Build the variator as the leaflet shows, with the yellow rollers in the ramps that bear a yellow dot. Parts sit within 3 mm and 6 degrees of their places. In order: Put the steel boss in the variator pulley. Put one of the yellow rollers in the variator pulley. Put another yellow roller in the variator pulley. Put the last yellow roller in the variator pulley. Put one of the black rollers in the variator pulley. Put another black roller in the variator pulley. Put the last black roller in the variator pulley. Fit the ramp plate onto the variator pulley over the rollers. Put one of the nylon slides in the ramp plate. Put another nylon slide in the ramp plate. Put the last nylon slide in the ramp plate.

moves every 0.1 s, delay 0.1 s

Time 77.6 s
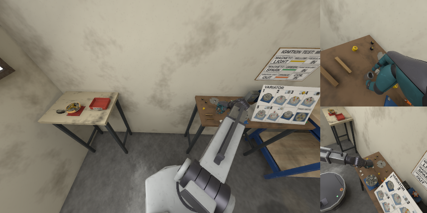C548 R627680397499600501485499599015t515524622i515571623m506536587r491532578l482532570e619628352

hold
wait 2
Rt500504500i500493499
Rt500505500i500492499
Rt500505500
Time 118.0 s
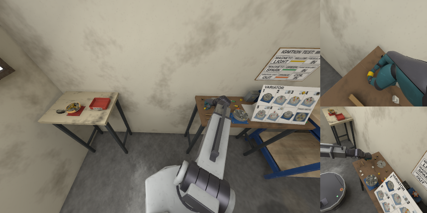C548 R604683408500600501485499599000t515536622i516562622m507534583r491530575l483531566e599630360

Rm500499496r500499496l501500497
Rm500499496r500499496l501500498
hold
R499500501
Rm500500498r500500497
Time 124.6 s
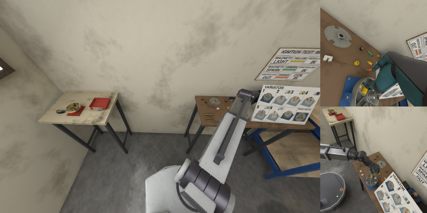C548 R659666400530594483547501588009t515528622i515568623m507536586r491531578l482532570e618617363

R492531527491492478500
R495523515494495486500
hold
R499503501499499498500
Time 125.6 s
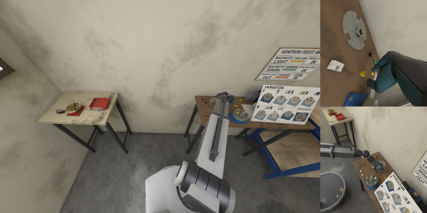C549 R657678412562574475536500593009t515528622i515568623m507536587r491531578l482532570e605635376

R500517501501500501500
R500516500
R499511500
hold
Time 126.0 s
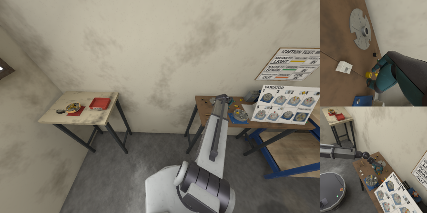C549 R657684411562575476536500593009t515528622i515568623m507536587r491531578l482532570e606640376

R500501501
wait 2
Rt500501500i501497500
Rt500505500i501494499
hold
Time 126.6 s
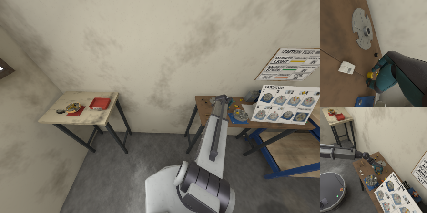C549 R657684412562575476536500593008t515528622i515566623m507536587r491531578l482532570e606640376

Rt500504500
Rt500503500i500501500
Rt500503499i500502500
Rt500505498i500499500m500499496r501499496l501499497
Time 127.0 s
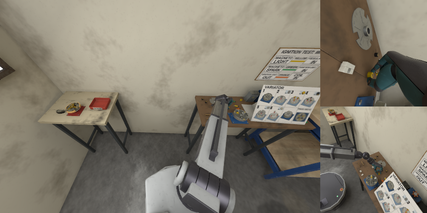C549 R657684412562575476536500593002t515532622i516563622m507536587r491531578l482532570e606640376

Ri500497500m500498496l501499496
Rt500502499m500498496r500499496
Ri500495499m500498496r500499496l501499496
Rt500504500i501494499m500498496r500499496
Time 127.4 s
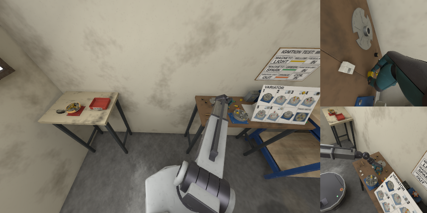C549 R657684412562575476536500593000t515534621i515564623m507534583r492531575l483531566e606640376

R500500500500500501500m500499496r500499496l501500497
R501496500503500509500t501506499m500500497r500499496
R502492499507500519500m500500497r500499496l500501498
R504492499510500528500t501507498i501494499
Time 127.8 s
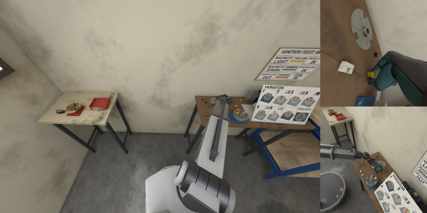C549 R657683411555581478536500593000t515534622i516563622m507533578r492529571l483531562e611636374

R505494499513500534500t500506498m500500498r500500497
R505496499515500537500
R505498498515500538500
R506500498515500538500
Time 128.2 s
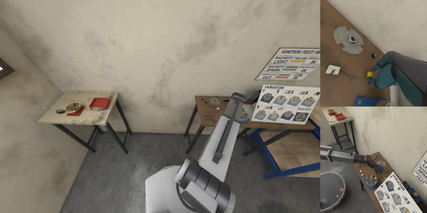C548 R657682411516598493536501593000t515534622i516563622m507533576r492529569l483531561e627630369

R506502499515500537500
R505504499513500532500
R504505499510500526500
R502505500506500515500
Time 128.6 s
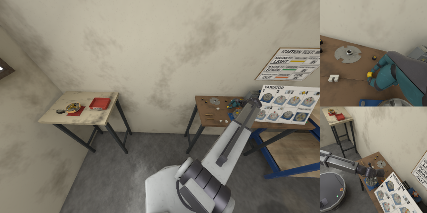C548 R658683411461591515536500593000t515534622i516562622m507533576r492529568l483531561e653637361

R501506500t502507498i500496499
hold
hold
hold
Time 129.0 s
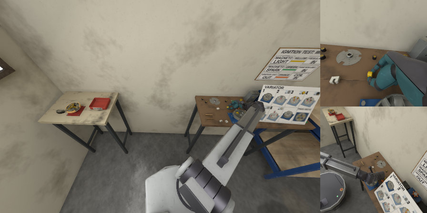C548 R658684411453587518536500593000t515535622i516563622m507533576r492529568l483531561e655639360

hold
Rt500503499i500497499
Rt500499500i500499500r500500499
Ri500501500r500500499
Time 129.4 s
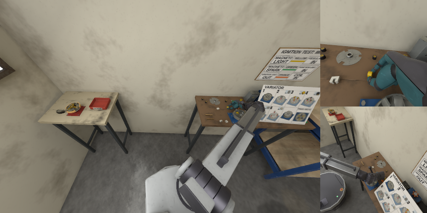C548 R658684411453587518536500593000t515534622i516564622m507533576r492529568l483531561e655639360

Rt500499500r499500500
Rt500499500i500501500r499500500
Rt500499500i500501500r500500499
Rt500497500i500503500r501500500
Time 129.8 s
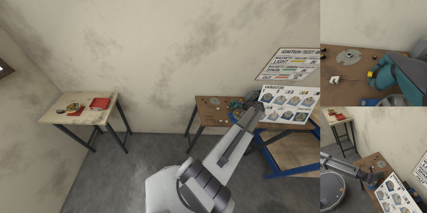C548 R658684411453587518536500593001t515533622i515565623m507533576r491529569l483531561e655639360

Rt500496500i500504500m500500501r500500501l500500501
Rt500494500m500501505r500501503l500500504
Rm500500506r500500504l500501505
Rm500500506r500500505l500501504
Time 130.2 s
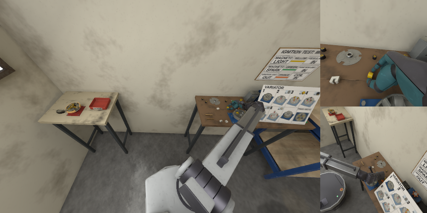C548 R658684411453587518536500593009t515527622i515569623m507533580r492530572l482531564e655639360

Rm500501505r500500504l500500505
Rt500499500l500500505
Rm499503504r499501502
hold
Rr500501501l500501502
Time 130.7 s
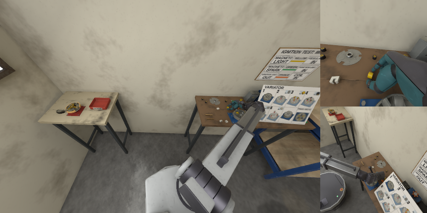C548 R658684411453587518536500593011t515526622i515569623m506535586r492530577l482532569e655639360

Rr500501501
hold
hold
R498499500496511499500
R497497500491523497500
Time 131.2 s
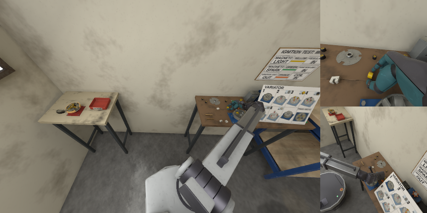C548 R658684411455587519541502591011t515526622i515569623m506536587r491531578l482532570e653638360

R495496500488532494500
R495497500487536493500
R495498501487538493500
R496498502486538493500
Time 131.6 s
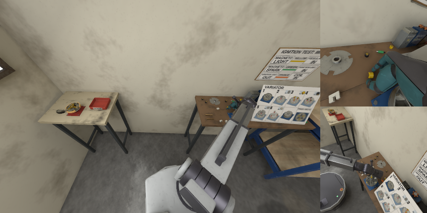C548 R657683411469593520576511564012t515526622i515569623m506536587r491531578l482532570e638633362

R496498502486538493500
R497498502486538492500
R498499503486538492500
R498500503486537493500
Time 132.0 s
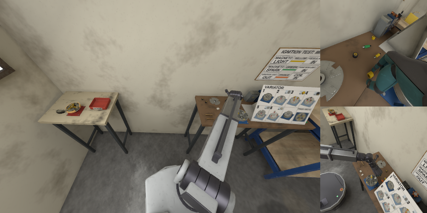C548 R657683411490599511599509504012t515526622i515569623m506536587r491531578l482532570e620629380

R498500503488532494500
R499500503491524495500
R499500502494513497500
hold
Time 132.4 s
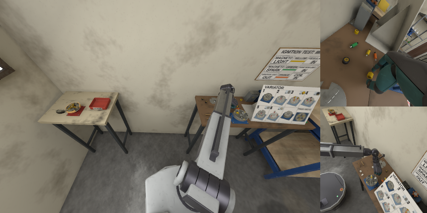C549 R657683411499600501595502469012t515526622i515569623m506536587r491531578l482532570e617630393

R500500500499501500500
hold
Rt500502500i500496500
R499500501t500505500i500493499
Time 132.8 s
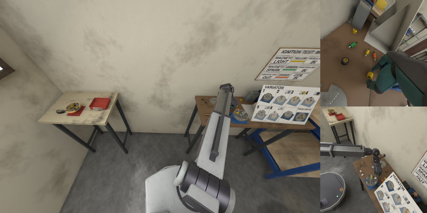C549 R657683411499600500595501467012t515526622i515569623m506536587r491531578l482532570e617631395

Rt500506500
Ri500496499
Rt500504500i500499500
Rt500504500i500501500
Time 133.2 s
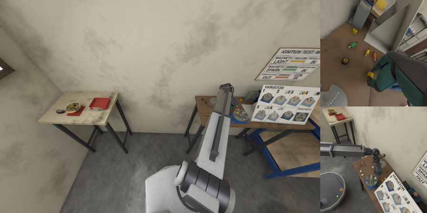C549 R657683411499600500595501468002t515532622i516562622m506536587r491531578l482532570e616631396

Rt500504500i500502500
Ri500499500
Rt500501500i500499500
Rt500505498i501493499m500499498r500499497l501500499
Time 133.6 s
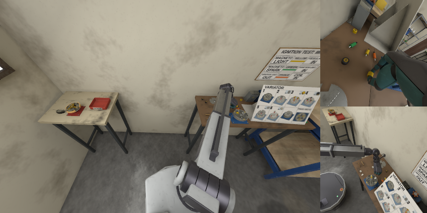C549 R657683411499600500595501468000t515535622i516563622m506536587r491531578l482532570e616631396

Rm501498496r500499496l501499496
Rt501506498i501494499m501498496
Rt501507498m501498496r500499496l501499496
Rm500498496r500499496l501499496
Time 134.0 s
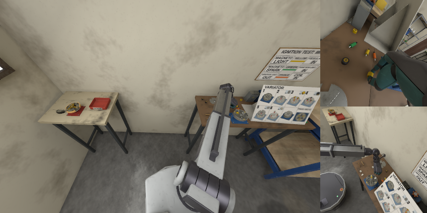C549 R657683411499600500595501468000t515536622i516561622m507534583r492530575l482531566e616631396

Rm500498496r500499496
R500498500t501506498m500499496r500499496l501500497
R500488499
R501475497499499501500m500500498r500500497
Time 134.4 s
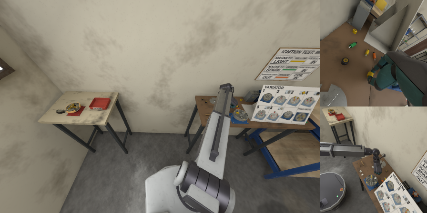C549 R657682411499600500595501468000t515536622i516561622m507532578r492529571l483531562e617630395

R504462489497497503500m500500498r500500497
R507456479496495504500
R509457469494493505500
R512463463493491507500
